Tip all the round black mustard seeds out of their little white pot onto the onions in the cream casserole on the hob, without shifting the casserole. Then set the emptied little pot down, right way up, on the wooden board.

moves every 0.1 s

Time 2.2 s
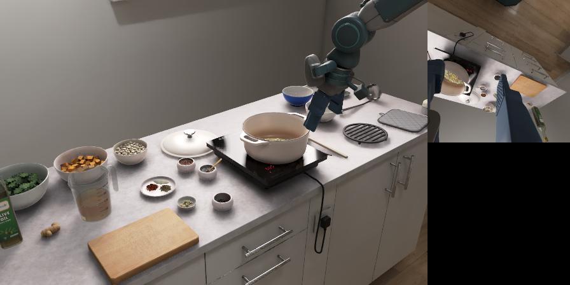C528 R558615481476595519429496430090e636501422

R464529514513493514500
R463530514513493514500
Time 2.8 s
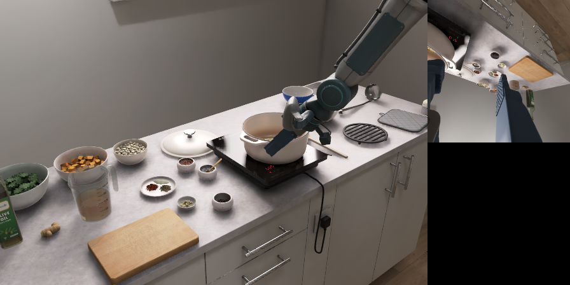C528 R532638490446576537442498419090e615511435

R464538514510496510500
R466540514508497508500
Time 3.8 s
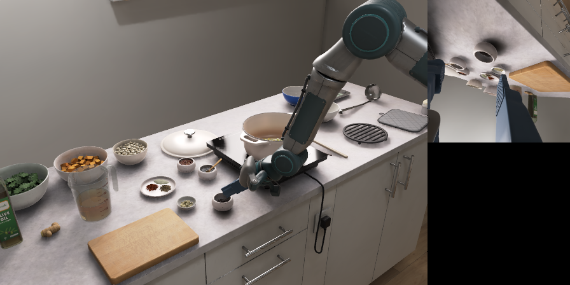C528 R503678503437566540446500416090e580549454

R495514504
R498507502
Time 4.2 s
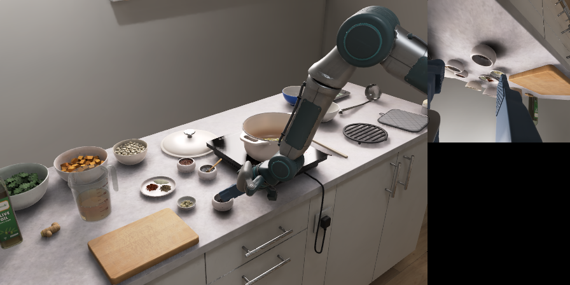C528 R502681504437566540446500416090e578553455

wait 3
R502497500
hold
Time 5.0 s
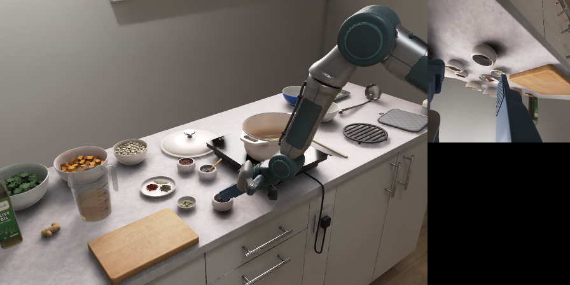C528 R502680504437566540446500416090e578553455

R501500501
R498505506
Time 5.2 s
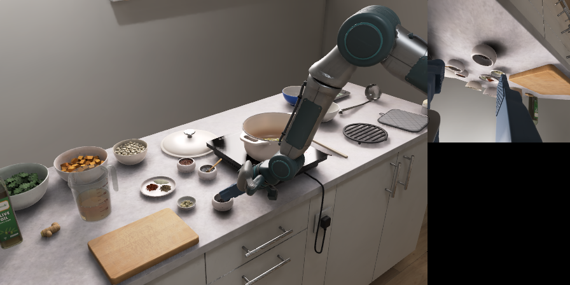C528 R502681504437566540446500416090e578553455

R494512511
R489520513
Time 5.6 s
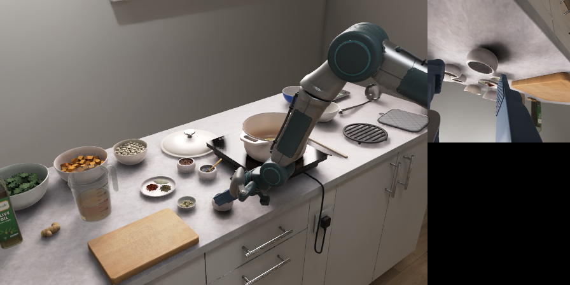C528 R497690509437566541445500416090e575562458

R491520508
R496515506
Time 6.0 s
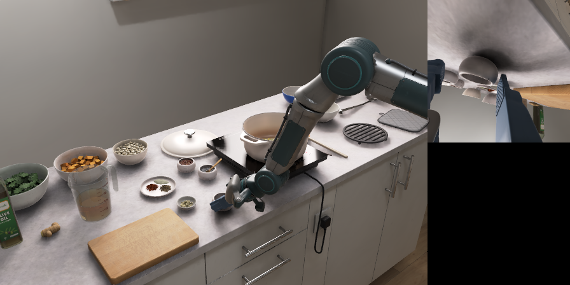C528 R495697512437566541445500416090e573570460

R501504503
R501501501
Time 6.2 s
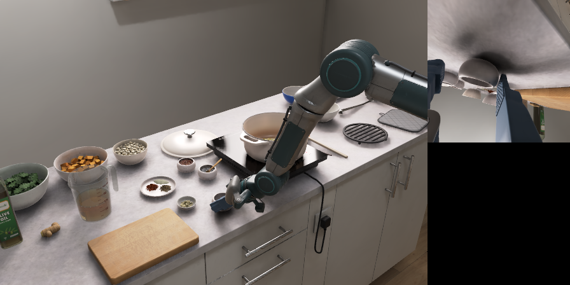C528 R495698513437566541445500416090e572571461

hold
hold
hold
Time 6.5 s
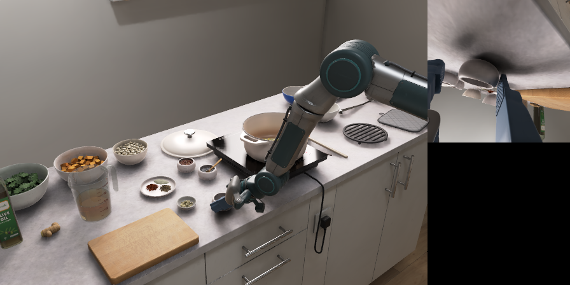C528 R495698513437566541445500416090e572572461

R501498500500500500460
R501498500500500500460
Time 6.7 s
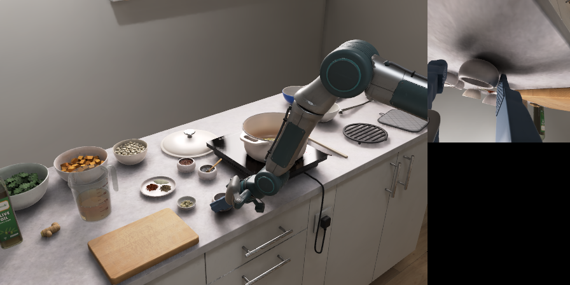C528 R495698513437566541445500416078e572572461

R501499499500500500460
R501499499500500500460
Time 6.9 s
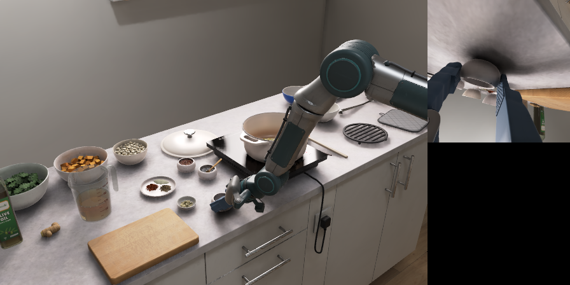C528 R495698513437566541445500416067e572572461

R501499499500500500490
R502499499500500500490
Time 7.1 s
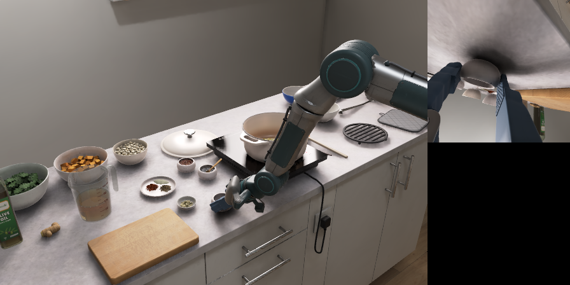C528 R495698513437566541445500416067e572572461

R502498499500500500490
hold
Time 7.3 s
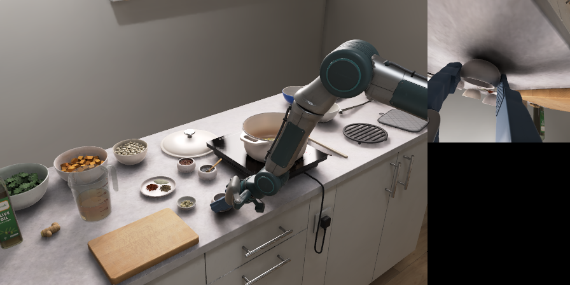C528 R495698512438566541445500416067e572572461

R501498500
hold
hold
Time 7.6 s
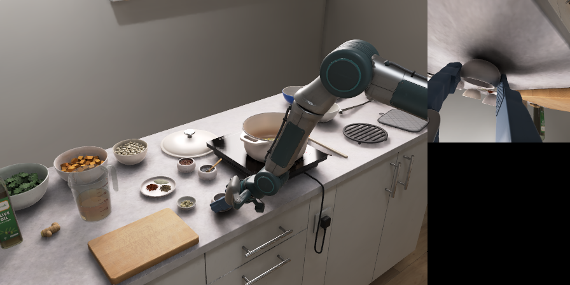C528 R495698513438566541445500416067e572572461

hold
R501492500
R501484500
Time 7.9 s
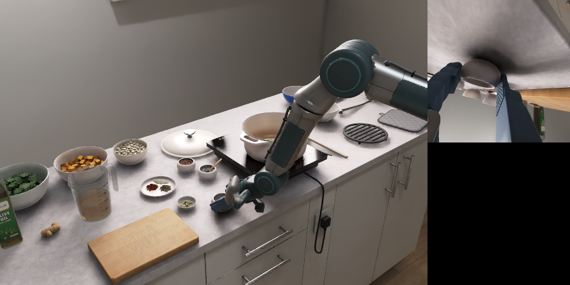C528 R495697513438566541445500416067e572571461

R502471500
R502460500
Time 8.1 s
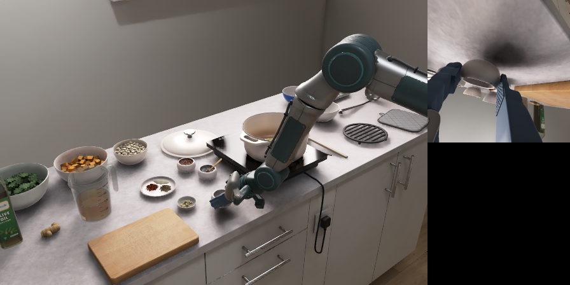C528 R495692513437566541445500416067e574567460

R502451501
R503447502
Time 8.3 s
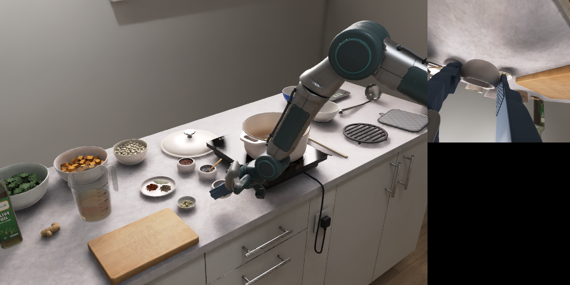C528 R495683513437566541445500416067e576559459

R503452503
R503462503500501500500
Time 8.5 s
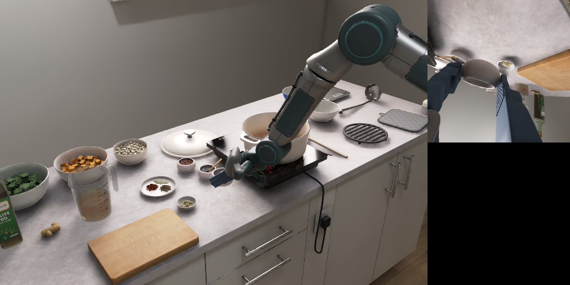C528 R495675513437566541445500416067e580551457

R502479502
hold
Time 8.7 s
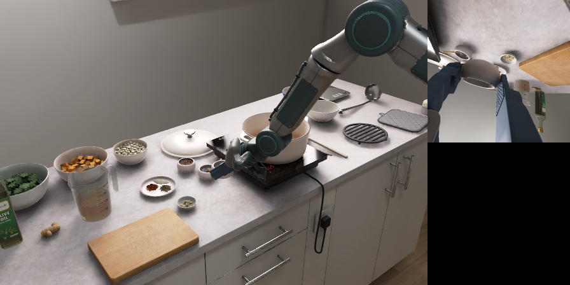C528 R496667514438567542444500417067e582548456

hold
hold
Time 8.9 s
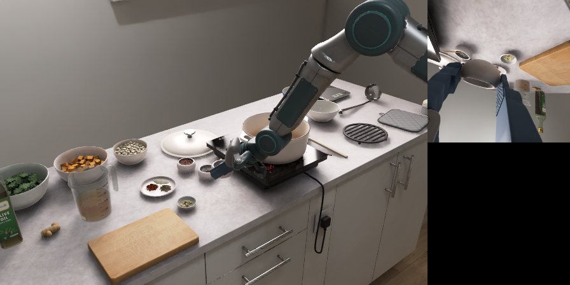C528 R496668514438566542444500417067e581548456

R504488502500500501500
R506478506500501502500
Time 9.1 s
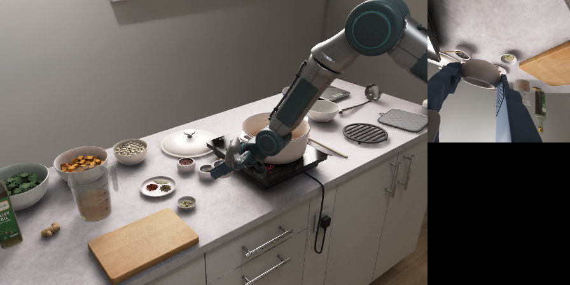C528 R496667514438566542444500417067e582547456

R511467514500504502500
R516463522499507503500
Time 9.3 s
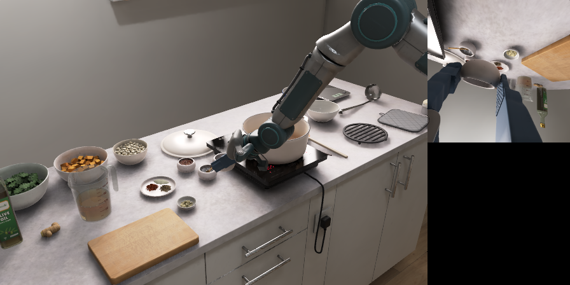C528 R497661517438565543443499418067e585543456

R523462531497511505500
R529466539495514507500
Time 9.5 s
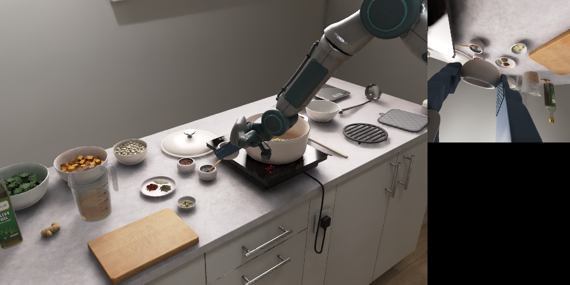C528 R501653523439564546437495422067e589539456

R532472546494516509500
R533479550494518510500
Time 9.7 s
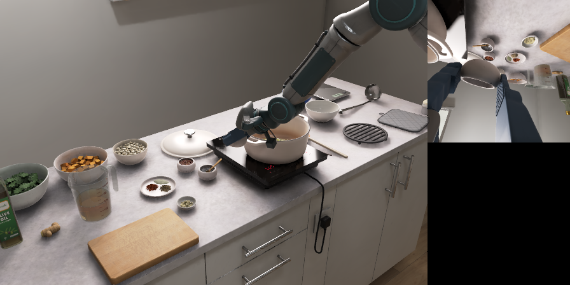C528 R508647532440563550429488430067e594536459

R534486551493520512500
R534490551492521514500
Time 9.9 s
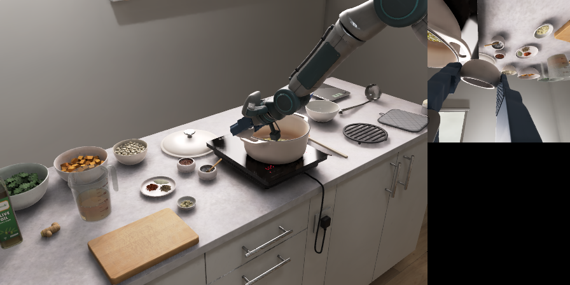C528 R514644543442561554422478442067e597536462

R531492547490523516500
R526494542489524518500
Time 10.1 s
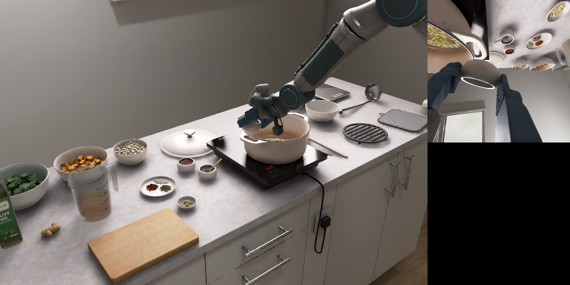C528 R520643553445559558417465457067e600537466

R521496536488523520500
R519497532487523521500
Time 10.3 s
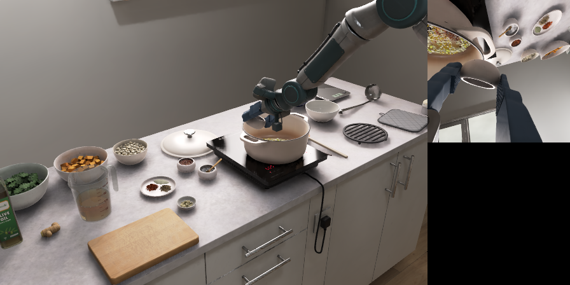C528 R524643561447557562417450475067e602539469

R518496530487522522500
R518497528487522522500
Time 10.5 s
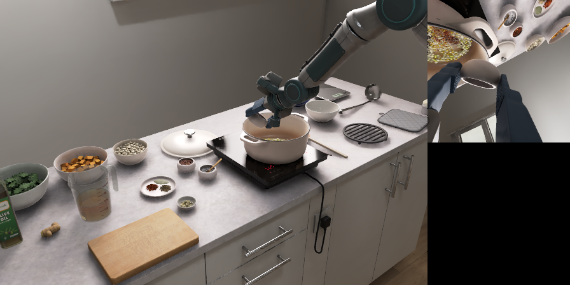C528 R527642568448556565423436494067e603540472

R518498526487521522500
R519498525488521523500
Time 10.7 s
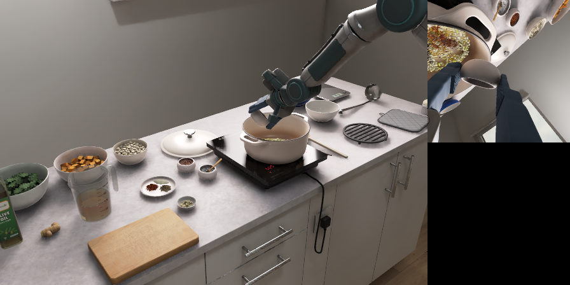C528 R531642574449554567435425511067e604542475

R519500523488521523500
R520501522488521524500
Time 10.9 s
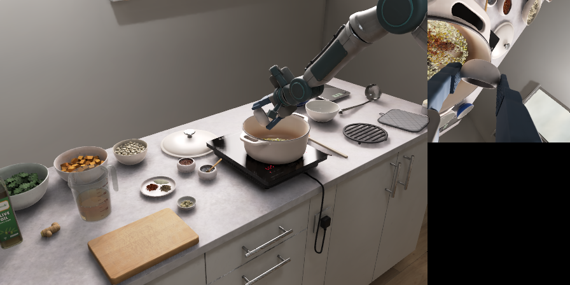C528 R534642579451553569451418527067e606544477

R519501520488520524500
R519501517488519524500
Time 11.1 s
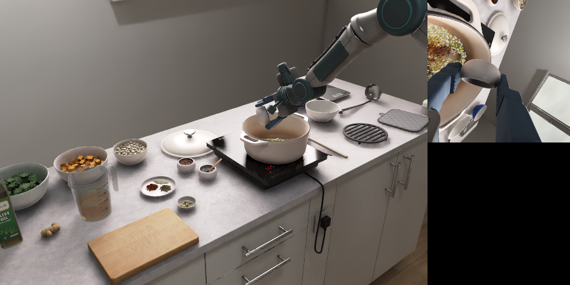C528 R538643584452551571470414541067e607545479

R517500513489518523500
R514498509490517522500
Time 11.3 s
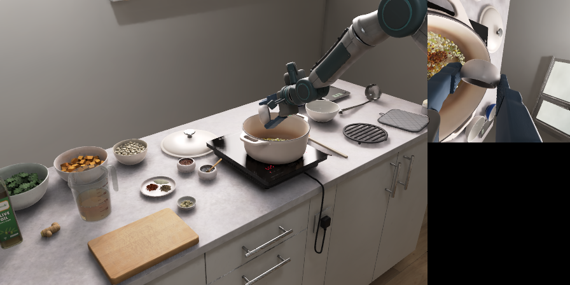C528 R541643587453549573491415551067e608546481

R512497505490515520500
R510497503491513518500
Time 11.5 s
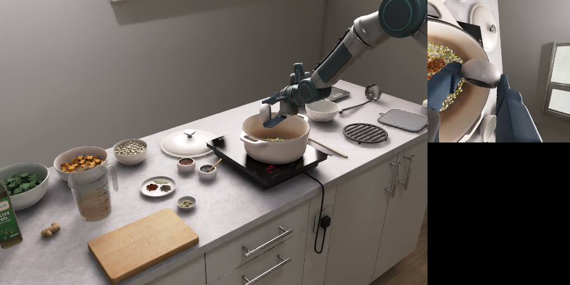C528 R544643588454548575509419558067e609546481

R509498502493511516500
R508499502494510515500
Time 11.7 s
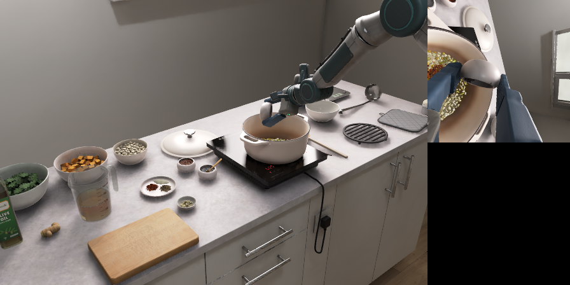C528 R545643589455547576523424561067e609546482

R508500501495509514500
R508500501495508514500
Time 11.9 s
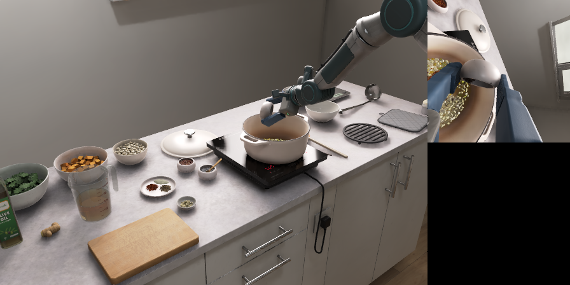C528 R547643590455546577535430562067e610547482

R508499500497508515500
R508499500497508516500
